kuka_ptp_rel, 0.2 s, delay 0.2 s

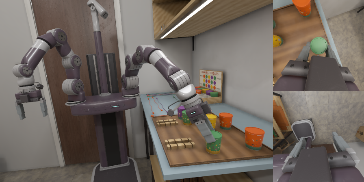R joints 35 -8 23 122 0 43 -35, 275 -340 129, 0 0 -100, 0 -100 0, 94. L joints 15 37 30 56 -28 38 57, 610 400 70, 29 37 -88, 79 -61 0, 54. Torso joints 604. Base. Camera 1031 80 347, -97 15 -20, 17 98 -8

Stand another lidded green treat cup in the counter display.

R: PTP_REL {A1 -0.09, A2 0.00, A3 -0.02, A4 -0.02, A5 -0.03, A6 0.04, A7 0.12}
L: PTP_REL {A1 0.26, A2 -2.18, A3 -2.43, A4 0.16, A5 2.33, A6 3.91, A7 -3.25}
L: GRIP(52.2)
